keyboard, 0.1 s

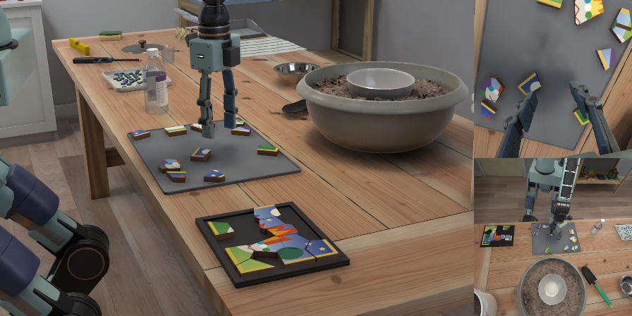R -51 442 1326, 1 100 0, 59 0 80, 62. Base. Camera 510, -1 37 93, 100 3 0

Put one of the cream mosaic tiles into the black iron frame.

> a6 f2 w26 e2
